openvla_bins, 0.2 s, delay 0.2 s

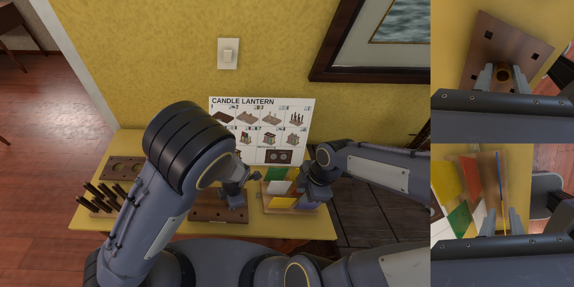R 280 165 602, 0 63 78, -5 78 -63, 22. L 56 219 702, 0 63 78, 28 75 -60, 35. Base. Camera 1528, 0 -62 -78

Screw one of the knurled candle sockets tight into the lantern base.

128 128 128 128 128 128 52 128 128 128 128 127 127 48 128 128 128
